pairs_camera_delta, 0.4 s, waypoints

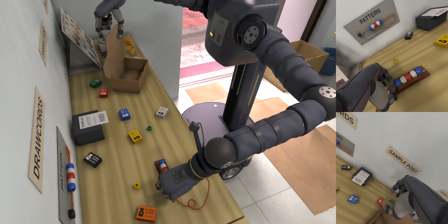R -198 -264 762, -1 73 68, -95 20 -23, 21, tips 15 22 124, 15 72 125, 6 44 75, -10 40 66, -21 39 59. L 6 228 658, -7 61 79, 94 -22 26, 0, tips 17 -36 106, 20 -50 108, 7 -44 64, -10 -41 57, -22 -41 52. Base. Camera 628, 1 -73 -68

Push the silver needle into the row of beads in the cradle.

R: position x=+0 y=+1 z=+0 grip=+1 thumb thumb_x=+0 thumb_y=+0 thumb_z=+0 index index_x=+0 index_y=+0 index_z=+0 middle middle_x=+0 middle_y=+0 middle_z=-1 ring ring_x=+0 ring_y=+0 ring_z=-1 little little_x=+0 little_y=+0 little_z=+0 | L: position x=+8 y=+13 z=-7 rotation rx=-6.1 ry=+1.1 rz=-2.8 grip=+8 thumb thumb_x=+0 thumb_y=+8 thumb_z=+1 index index_x=-1 index_y=-13 index_z=+0 middle middle_x=+0 middle_y=+1 middle_z=+2 ring ring_x=+0 ring_y=+0 ring_z=+2 little little_x=+0 little_y=+0 little_z=+2 | base forward=+0 left=+0 turn_left=+0.0
